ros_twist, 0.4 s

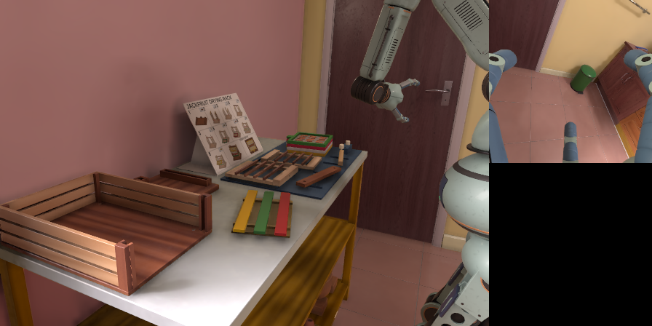R 298 -185 1085, -18 -96 -20, -98 19 -6, 127, tips 0 -72 147, 62 36 147, -62 36 147. Base. Camera -15 1200 1253, 55 -78 -30, -82 -58 2

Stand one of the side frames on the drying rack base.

twist: {linear: {x: 0.121, y: 0.128, z: -0.066}, angular: {x: 0.58, y: -0.04, z: 0.01}}
gripper: {position: 0.100}
thumb: {thumb_x: 0.000, thumb_y: 0.019, thumb_z: 0.000}
index: {index_x: -0.034, index_y: -0.019, index_z: 0.000}
middle: {middle_x: 0.034, middle_y: -0.019, middle_z: 0.000}
cmd_vel: {linear: {x: 0.000, y: 0.000}, angular: {z: 0.000}}
